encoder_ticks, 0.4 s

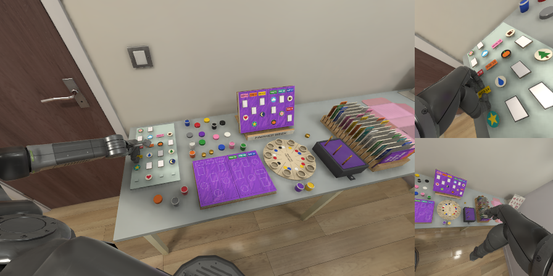R joints 6 132 31 99 123 -78 28, 364 -318 584, 0 0 -100, 100 0 0, 96, tips 15 -12 123, 21 106 124, 4 106 125, -13 107 122, -28 104 102. L joints 34 79 -66 99 31 -46 81, 405 498 12, -2 -1 -100, -84 -54 2, 4, tips 18 -32 106, 18 -60 108, 7 -43 69, -10 -41 61, -21 -40 55. Torso joints 330. Base. Head 20 46. Camera 74 29 643, 64 24 -72, 35 -94 -1
2117,3549,2405,3177,3453,1165,2367,96,15,-12,123,21,106,124,4,106,125,-13,107,122,-28,104,102,2430,2941,1299,3179,2403,1522,2974,4,18,-32,106,18,-60,108,7,-43,69,-10,-41,61,-21,-40,55,330,0,0,2048,2279,2566

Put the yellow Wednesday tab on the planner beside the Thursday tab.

2117,3549,2405,3177,3453,1165,2367,96,15,-12,123,21,106,124,4,106,125,-13,107,122,-28,104,102,2440,2960,1308,3203,2425,1507,2960,2,18,-33,105,18,-57,107,7,-43,69,-10,-41,61,-21,-40,55,330,0,0,2048,2279,2566
